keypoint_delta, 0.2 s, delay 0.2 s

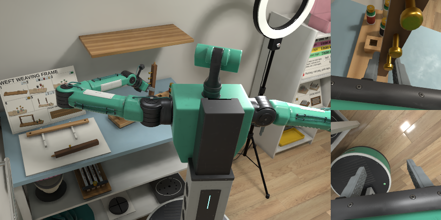R 581 1145 1414, 0 100 0, 100 0 -9, 76. L -33 971 1579, 61 60 52, 64 1 -77, 24. Base. Camera 1151, 3 58 81, 100 -5 0

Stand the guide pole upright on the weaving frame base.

R500500500500499500500499500 L521506514493485525522486488 B500500500
